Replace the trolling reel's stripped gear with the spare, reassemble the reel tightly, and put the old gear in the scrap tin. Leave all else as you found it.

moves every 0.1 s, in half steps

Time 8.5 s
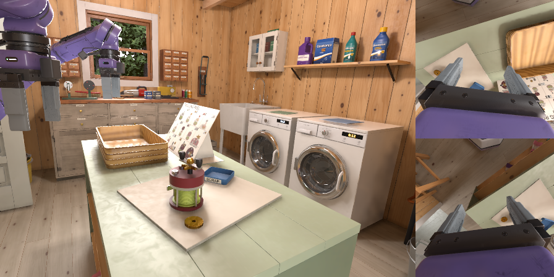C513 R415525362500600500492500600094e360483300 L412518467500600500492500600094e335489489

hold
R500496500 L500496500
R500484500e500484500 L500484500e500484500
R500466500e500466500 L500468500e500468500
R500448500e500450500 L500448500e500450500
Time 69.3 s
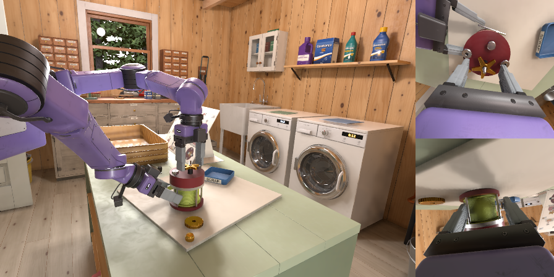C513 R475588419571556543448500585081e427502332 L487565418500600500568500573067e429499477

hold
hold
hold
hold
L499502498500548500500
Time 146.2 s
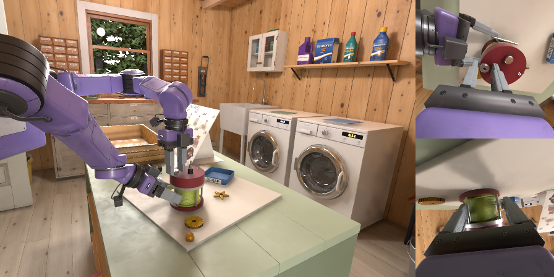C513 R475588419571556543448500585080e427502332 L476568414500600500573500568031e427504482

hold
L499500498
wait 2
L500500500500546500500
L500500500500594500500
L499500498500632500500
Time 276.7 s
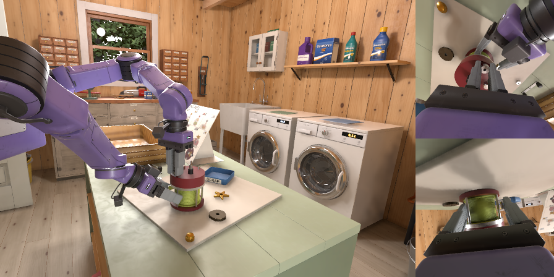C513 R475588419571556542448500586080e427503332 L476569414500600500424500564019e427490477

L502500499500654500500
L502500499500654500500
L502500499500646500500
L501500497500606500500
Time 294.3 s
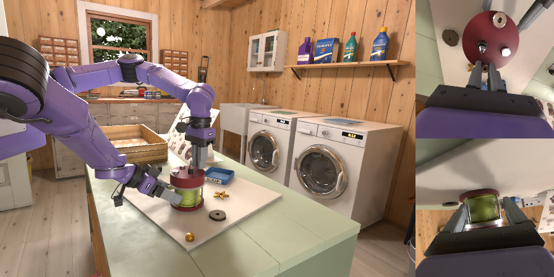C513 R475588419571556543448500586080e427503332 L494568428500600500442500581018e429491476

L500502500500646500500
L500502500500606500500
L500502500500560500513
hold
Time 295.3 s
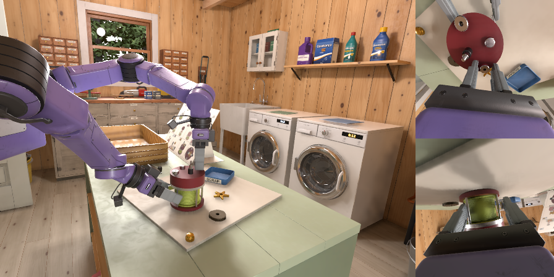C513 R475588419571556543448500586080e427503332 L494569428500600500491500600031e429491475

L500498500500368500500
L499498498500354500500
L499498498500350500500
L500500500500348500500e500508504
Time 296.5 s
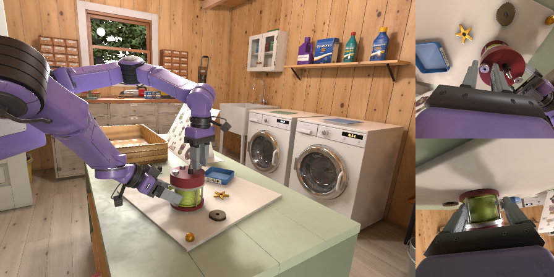C513 R475588419571556543448500586080e427503332 L494568428500600500443500418031e429493476

L499500498502348499500
L499500498500348500500e499514507
L500500500499346498500
L500500500500346500500
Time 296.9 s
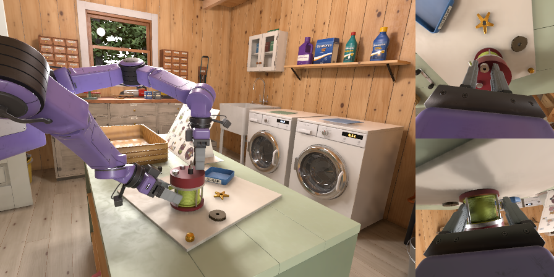C513 R475588419571556543448500586080e427503332 L494568427500600500524500403031e429495477

L500500500500346500500
L500500500500348500500
L500500500500348500500
L498500501500348500500
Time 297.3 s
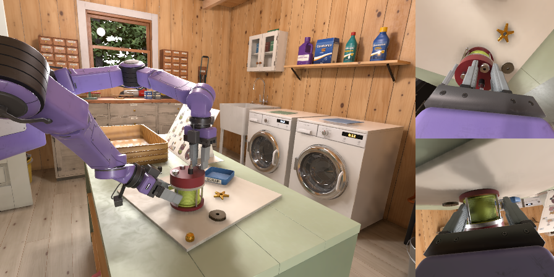C513 R475588419571556543448500586080e427503332 L494568428500600500589500454031e429496478

L500500500500348500500
L499500498500348500500
L499500498500348500500
L500498500500356500500
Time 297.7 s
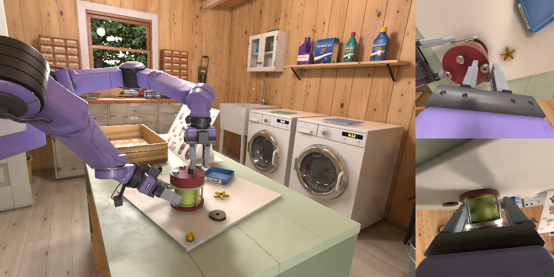C513 R475588419571556543448500586080e427503332 L494568428500600500597500526031e429498478

L500500500500394500500
L500500500500440500469
hold
hold
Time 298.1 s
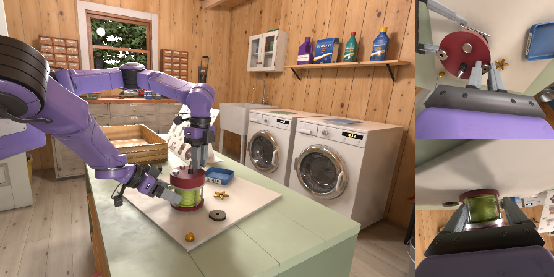C513 R475588419571556543448500586080e427503332 L494568428500600500568500574018e429498478

hold
L500500500500508500500
L500500500500546500500
L500500500500592500500
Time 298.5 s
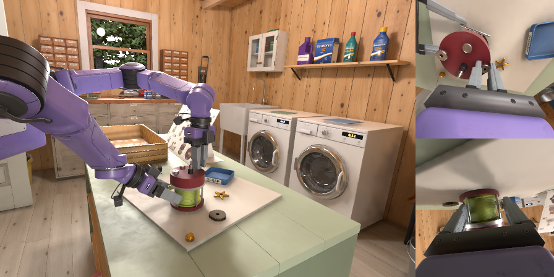C513 R475588419571556543448500586080e427503332 L494568428500600500571500570018e429498478

L500500500500628500500
L500500500500646500500
L500500500500650500500
L500500500500652500500
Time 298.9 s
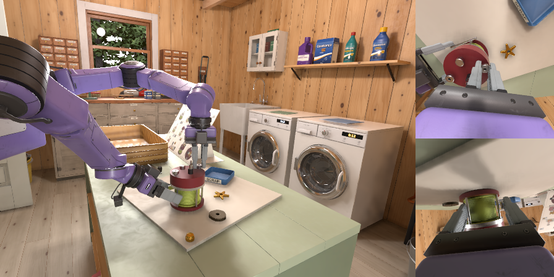C513 R475588419571556543448500586080e427503332 L494568428500600500600500503018e429497478

L500500500500652500500
L500500500500652500500
L500500500500652500500
L500500500500654500500
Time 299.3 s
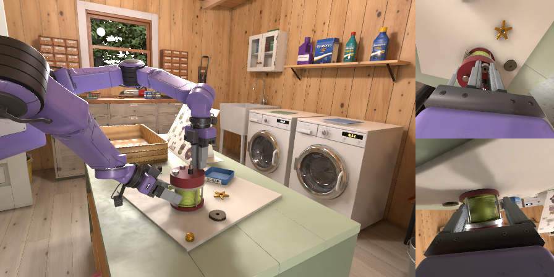C513 R475588419571556543448500586080e427503332 L494568428500600500569500428018e429495477

L500500500500654500500
L500500500500654500500
L500500500500652500500
L500500500500652500500
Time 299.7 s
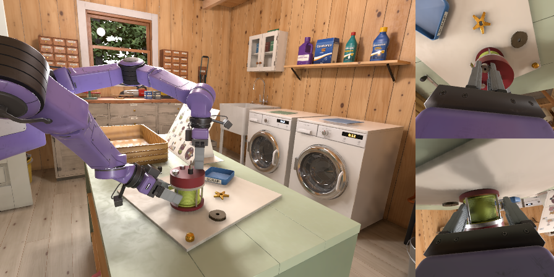C513 R475588419571556543448500586080e427503332 L494569428500600500491500400018e429494477

L500500500500652500500
L500500500500652500500
L499500498500652500500
L499500498500652500500
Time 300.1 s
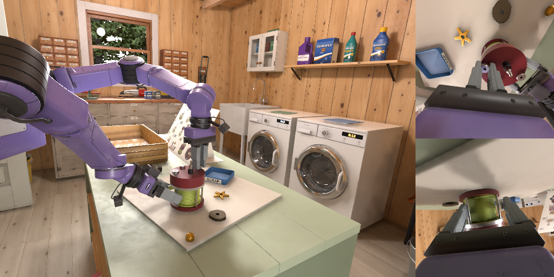C513 R475588419571556543448500586080e427503332 L494569428500600500420500440018e429493476

L499500498500654500500
L499500498500654500500
L499500498500654500500
L499500498500652500500
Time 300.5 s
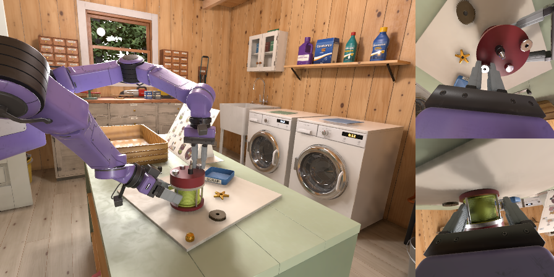C513 R475588419571556543448500586080e427503332 L494569428500600500402500521018e429492476

L499500498500652500500
L499500498500652500500
L499500498501652502500
L500500500501646502500
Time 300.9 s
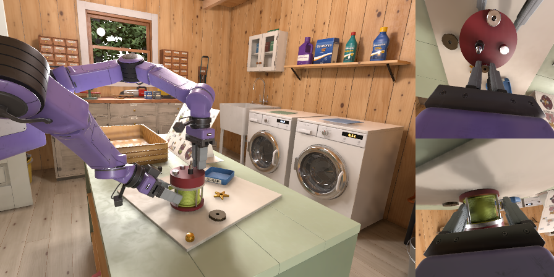C513 R475588419571556543448500586080e427503332 L494569428500600500450500587018e429491476

L500500500501606502500
L500500500500560500513
hold
hold
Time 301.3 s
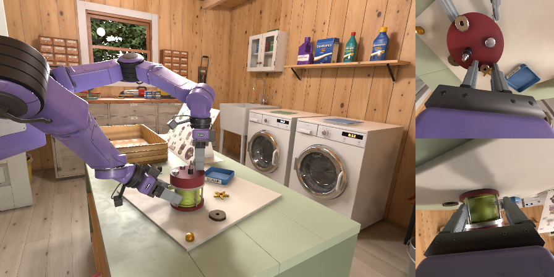C513 R475588419571556543448500586080e427503332 L494569428500600500495500600031e429491475

hold
hold
hold
L497500499500454500500
L497500499500406500500
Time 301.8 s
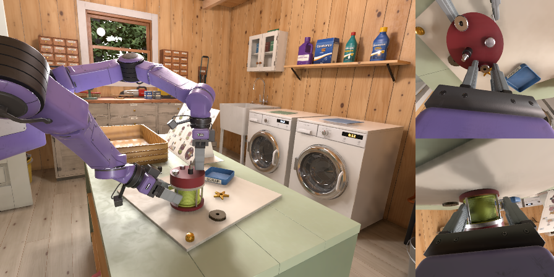C513 R475588419571556543448500586080e427503332 L494569428500600500491500600031e429491475

L497500499500368500500
L500500500500354500500
L500500500500350500500e500510504
L500500500500348500500
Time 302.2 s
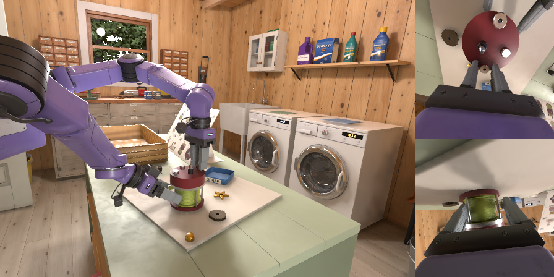C513 R475588419571556543448500586080e427503332 L494569428500600500425500566031e429491476

L500500500500346500500
L500500500500346500500
L500498500499348498500
L500500500499348498500
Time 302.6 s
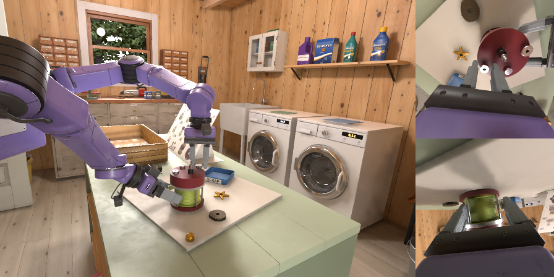C513 R475588419571556543448500586080e427503332 L494569428500600500401500487031e429493476

L500500500500348500500
L500500500500348500500
L500500500500348500500
L499500498500348500500
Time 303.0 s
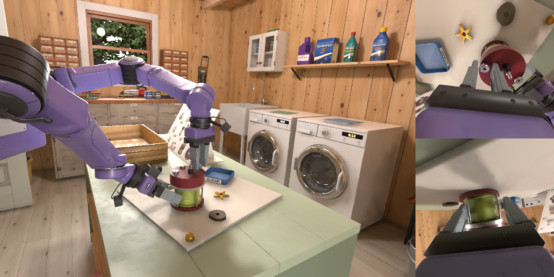C513 R475588419571556543448500586080e427503332 L494569428500600500443500418031e429493477

L500500500500348500500
L500500500500348500500
L500500500502346499500
L500500500500346500500
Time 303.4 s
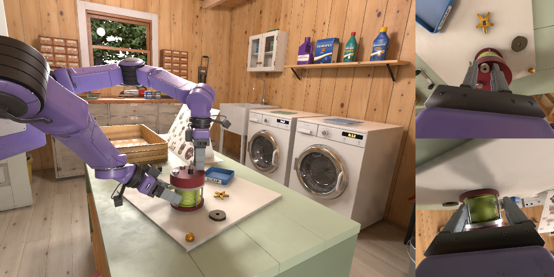C513 R475588419571556543448500586080e427503332 L494569428500600500524500403031e429494477

L499500498500346500500
L500500500500348500500
L500500500500348500500e502514504
L500500500500348500500
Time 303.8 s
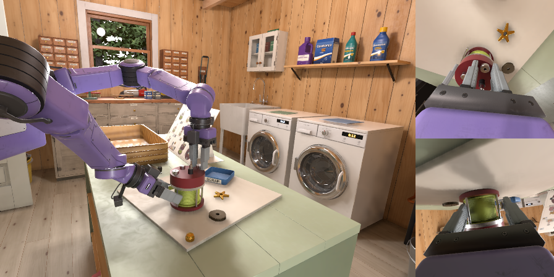C513 R475588419571556543448500586080e427503332 L494569428500600500589500454031e429496477

L500498500500348500500
L500500500500348500500
L499500498500348500500
L500500500500356500500
